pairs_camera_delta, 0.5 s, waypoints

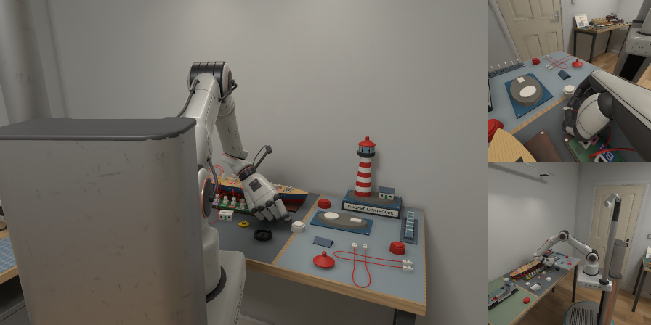R 151 193 1167, 59 75 29, 12 28 -95, 0, tips 25 53 154, 26 79 157, 10 61 91, -14 59 81, -31 59 73. Base. Camera 534, -2 -96 -29

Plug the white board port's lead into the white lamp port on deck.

position x=+0 y=-18 z=-5 rotation rx=-0.1 ry=+0.1 rz=-0.1 thumb thumb_x=+0 thumb_y=+2 thumb_z=-1 index index_x=+0 index_y=-3 index_z=-1 middle middle_x=+0 middle_y=+2 middle_z=+2 ring ring_x=+0 ring_y=+1 ring_z=+1 little little_x=+0 little_y=+0 little_z=+1 | base forward=+0 left=+0 turn_left=+0.0
